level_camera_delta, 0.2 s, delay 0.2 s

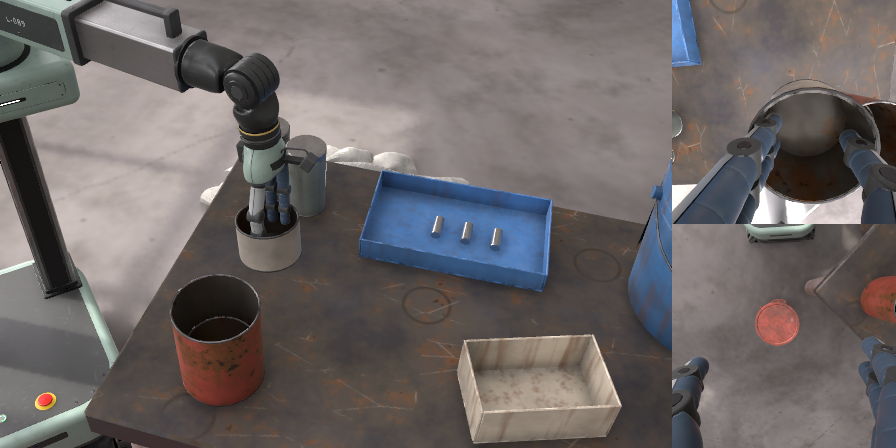R -464 659 603, 0 100 0, 87 0 49, 126, tips 0 -75 146, 12 74 147, -12 74 147. L -76 832 894, 10 99 -3, -36 1 -93, 52, tips 0 59 150, 12 -10 156, -12 -11 156. Camera 1813, 2 69 73, 100 -3 0

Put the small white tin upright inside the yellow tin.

R500500500500500500500 L442499475500500500530t500518494i500489502m500489502
